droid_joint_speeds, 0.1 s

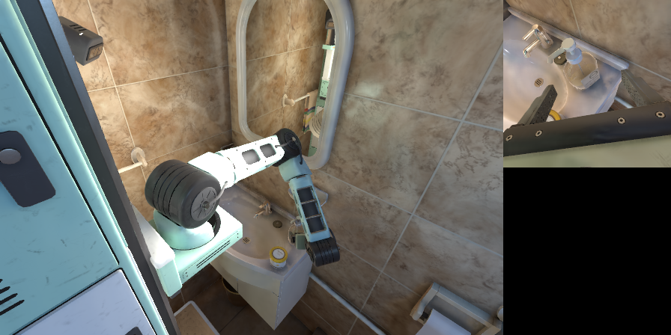R joints -10 95 -47 117 -49 -106 -166, 626 -212 911, 55 57 -61, 72 -70 0, 101. Torso joints 894. Camera 46 -500 1651, 58 58 -57, 71 -71 0

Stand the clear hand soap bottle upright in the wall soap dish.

[0.00, 0.08, 0.01, -0.10, -0.05, -0.04, -0.10, 0.08, 0.000]
